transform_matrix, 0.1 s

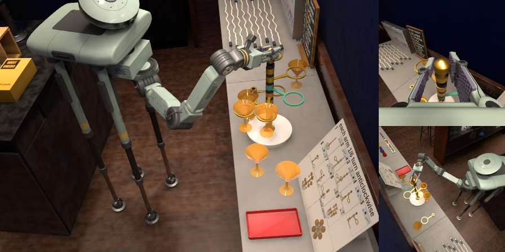R 816 -11 1293, 46 83 -31, 87 -49 0, 32. Base. Camera 1134 -1266 2209, -35 62 -70, 92 38 -12
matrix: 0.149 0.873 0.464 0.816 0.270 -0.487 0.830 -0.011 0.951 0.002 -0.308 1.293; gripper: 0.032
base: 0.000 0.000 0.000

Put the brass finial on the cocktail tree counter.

matrix: 0.149 0.872 0.466 0.815 0.271 -0.490 0.829 -0.011 0.951 0.003 -0.309 1.306; gripper: 0.000
